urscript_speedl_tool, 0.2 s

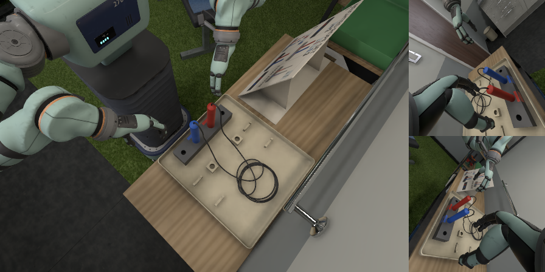R -148 482 180, 5 99 -13, 94 0 35, 60, tips 13 3 105, 20 76 106, 6 75 105. L 41 509 363, 15 99 -4, 27 0 96, 59, tips 12 -4 104, 20 -75 105, 6 -75 106. Base. Camera 1469, -1 93 36, 100 1 0

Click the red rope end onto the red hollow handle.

speedl(in_tool([0.001, 0.002, -0.001, 0.00, 0.00, 0.00]), a=5) # right
rq_move(64) # right
set_thumb([0.000, 0.000, 0.000]) # right
set_index([0.000, 0.000, 0.000]) # right
set_middle([0.000, 0.000, 0.000]) # right
speedl(in_tool([-0.057, 0.180, -0.060, 0.00, 0.00, 0.00]), a=5) # left
rq_move(64) # left
set_thumb([0.000, 0.000, 0.000]) # left
set_index([0.000, 0.000, 0.000]) # left
set_middle([0.000, 0.000, 0.000]) # left
set_base([0.000, 0.000, 0.00])
